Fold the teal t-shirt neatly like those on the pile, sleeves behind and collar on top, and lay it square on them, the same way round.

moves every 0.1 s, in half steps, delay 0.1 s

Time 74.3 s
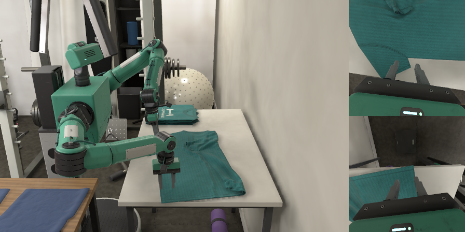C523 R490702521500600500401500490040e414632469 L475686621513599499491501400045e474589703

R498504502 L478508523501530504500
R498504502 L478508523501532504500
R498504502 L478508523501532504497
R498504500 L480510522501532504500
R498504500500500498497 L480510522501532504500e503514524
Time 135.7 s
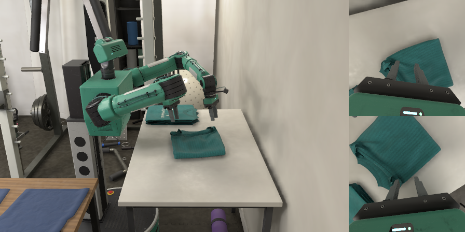C523 R500680648518597486448497415041e497604566 L557680655518597485447497415042e512616747

R500500478508534498500 L497500476508532498500e508498470
R500500478508532498500 L500500478507532496500
R500502478506532499500 L500500478507532496500
R500502480506532499500 L500500478508534498500
R500502480508534498500e489500476 L498502478508534498500
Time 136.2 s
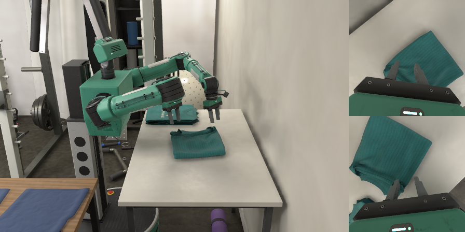C523 R501681642516598487424504435041e495604559 L557681649516598488425504434042e514616740

R500502478508534498500 L498502478506534499500
R500500478508534498500 L497500476506534499500
R500502478508534498500 L499502476506534499500
R500502478506534499500 L500502478507534496500e506504468
R500504478506536499500 L500504480505534497500e505504473
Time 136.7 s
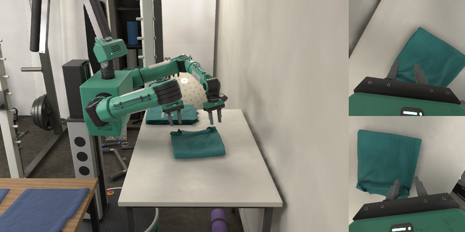C523 R501682636513599490408509462041e492605552 L557682643513599489408508462042e516618733

R500502480506534499500 L498502478506534499500e504506471
R500504480506534499500 L498504478506534499500
R502504477506534499500 L500504478506534499500
R500504478506532499500 L500504480506532499500
R500504480504532499500 L500504478504532499500
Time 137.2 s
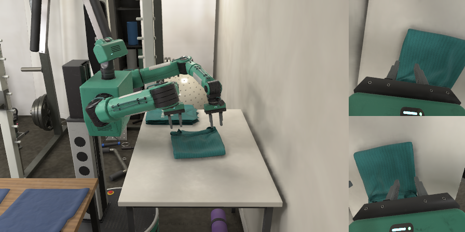C523 R502683630511599492401511493041e488606545 L558683637511599491401511493042e517620726

R500506480504534501500e490502480 L500504478504534499500
R500506480504534501500 L500506478504534501500
R500506478506534499500 L498508478506534501500
R502508477506536499500 L498508478506536499500
R502508477504536501500 L500506478504536499500e500506469
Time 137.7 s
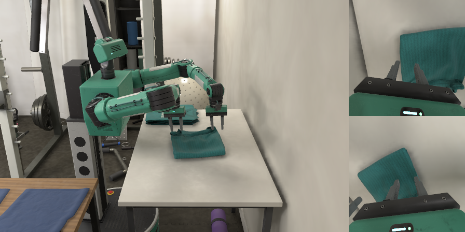C523 R502685625509599493404510524041e485607539 L558685631508599493403510524042e518623719

R500510480504534501500 L500508478504534499500
R500510480504534499500 L500508480504534499500
R500510480504534499500 L498510480504534501500
R500510482504534501500e488506482 L498510480504534501500
R500510482504532501500 L498512480504532499500
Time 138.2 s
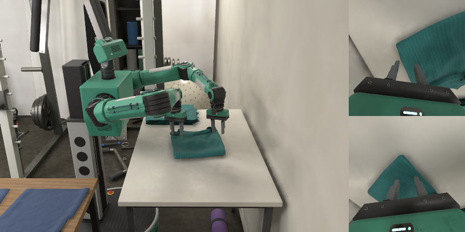C523 R503688619507600495414509551041e482610534 L558688625506600495414508551042e518625712

R500512482504532501500 L498510482502532500500
R498514482504532501500 L500512482502532500500
R500516482502534502500 L500516480502534502500
R500516482502534500500 L498518480502534502500
R500518482502536502500 L498518482502536502500e496514470
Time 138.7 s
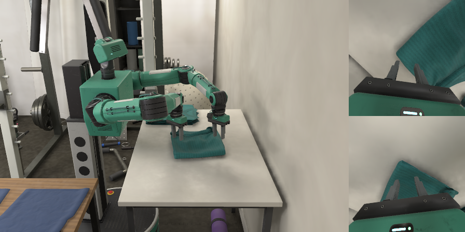C523 R503692613504600497436505577041e478613528 L559692619504600497436505577042e518630704

R498518482502536502500 L498518482504536501500
R500520482502534502500 L498518482502534500500
R501520484504532501500e489508486 L499518484502534502500
R500518488502532502500e494508491 L500516488502532502500
R500516490502530502500e497514495 L498516488502528502500
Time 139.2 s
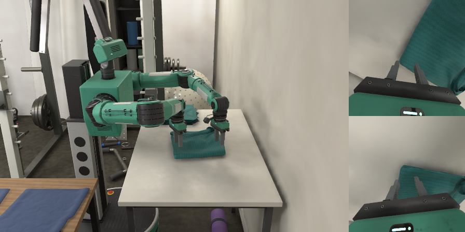C523 R504698608502600499463502593041e476615525 L559698614501600499464502593042e517633697

R499516494502526502500e496512491 L498516492500524500500
R499512496502522502500e499510496 L499514496500522500500
R498510500500518500500 L500510500500520500500
R498510500500516500500 L498510502500518502500
R498510500500514502500 L496508503500514502500
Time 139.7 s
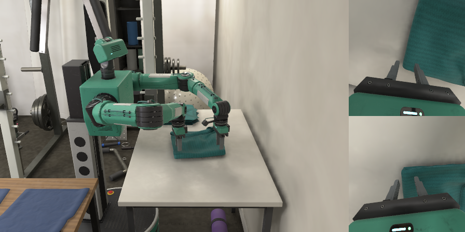C523 R504702607501600500484500599041e475618523 L559702612500600500484500599042e517637694

R498506502500510502500 L496506503500508500500
R498502502 L498500500500504500500
L498498502
hold
hold
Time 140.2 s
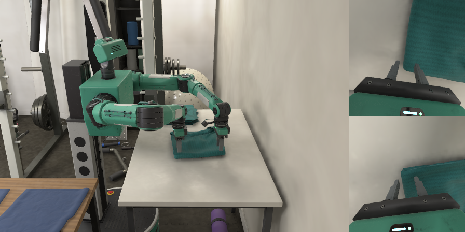C523 R504703607500600500490500599041e476619523 L559703612500600500490500599042e517637694

hold
hold
R499498504 L499498504
L499496506
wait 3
R498502502 L496504503
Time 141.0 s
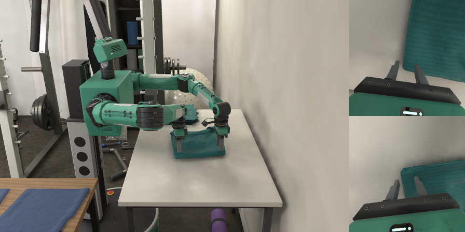C523 R504703607500600500489500599041e476619524 L559703612500600500490500599042e517637694

R498514502 L497514507
R498526502 L500524510
R498530502 L500528512
R498530502 L500528508
R498528502 L499526504
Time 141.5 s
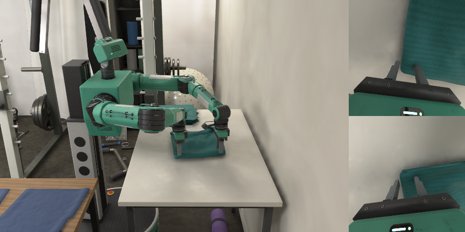C523 R504710607500600500490500599041e478622524 L559709614499600500490500599042e517641696

R498522500 L498518502
R498512500 L496510503
L496504503
R498500502
R498502502
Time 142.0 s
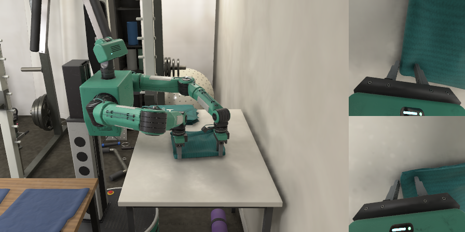C523 R504713607500600500489500599041e478624524 L559712614500600500490500599042e517643696

hold
L498500502
R498500502
L498500502
L498500502
R498500502
R498502502 L498500502
hold
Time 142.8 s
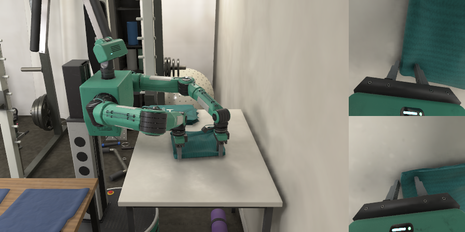C523 R504714607500600500489500599041e479624525 L559713614500600500490500599042e517643695

hold
L498500500
hold
L498500502
hold
R498500500502502500500 L498500502504500499500
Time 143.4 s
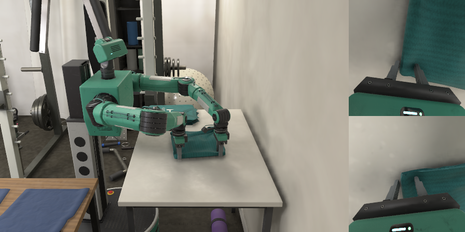C523 R504714607500600500489500599041e479625525 L559713614500600500490500599042e517643695

R498502500508502500500 L498502502508500500500
R498504500515500501500 L498504500513500502500
R498504500516500501500 L498504500516500501500
R500502500512500500500 L498502502514500499500
R500502502506500501500
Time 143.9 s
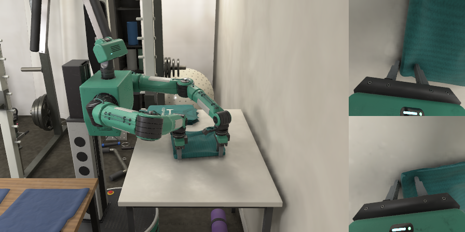C523 R504714607499599511490489599042e474628519 L559714614499599512490488599042e515643688

R499500504502500500495 L499500504500500500495
R499500506500500500500 L499500506
R497500507500500500492 L497500507500500500491
R497502507 L497500507
R497502507498500500496 L498500509500500500493
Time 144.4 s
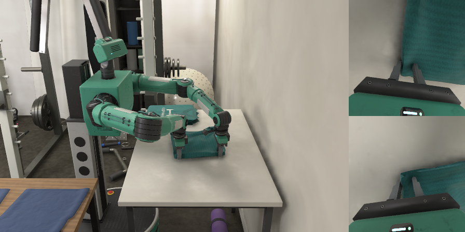C523 R504714608499599513490487599029e474628519 L559714615499599512490488599032e515643688

R498500509 L498500509
R498500509500500500492 L498500509498500500495
R498500509 L498500509
R498502509500500500495 L498502511500500500493
R498502509 L498500509
